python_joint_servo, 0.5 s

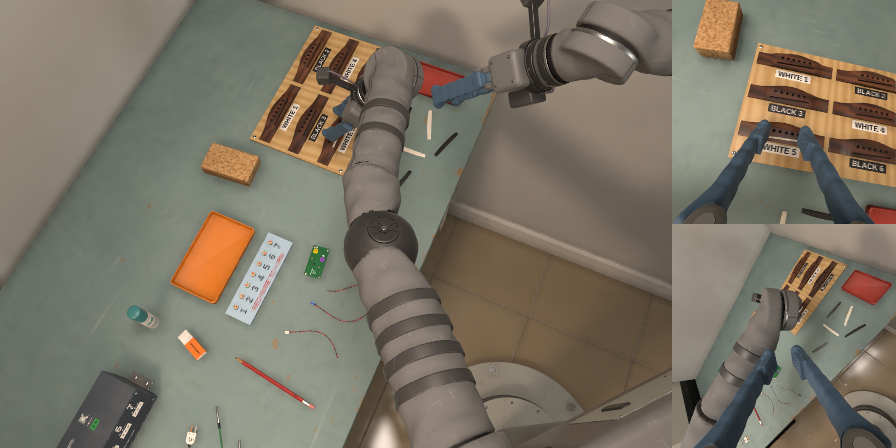R joints 86 32 -68 111 -137 90 57, 578 0 332, 49 45 -74, 4 -86 -50, 22. L joints 81 -1 -100 34 -142 86 61, 772 121 60, 36 33 -87, 67 -74 0, 41. Camera 182 309 1071, 36 -8 -93, -42 -91 -8
right.servo_j([1.497, 0.565, -1.187, 1.942, -2.385, 1.563, 1.003])
right.gripper.move(0.022)
left.servo_j([1.410, -0.018, -1.749, 0.595, -2.475, 1.501, 1.063])
left.gripper.move(0.041)

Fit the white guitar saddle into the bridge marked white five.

left.servo_j([1.547, 0.153, -1.786, 0.991, -2.492, 1.673, 1.159])
left.gripper.move(0.080)
